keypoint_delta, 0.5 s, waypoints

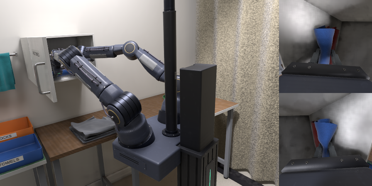R -462 242 1463, -47 57 68, 32 82 -47, 19. L -574 241 1385, -47 57 68, -32 -82 47, 37. Base. Camera 665, -2 28 96, 100 6 0

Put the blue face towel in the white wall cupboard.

R500491499489471516514532480 L501490498496487508509517491 B500500500
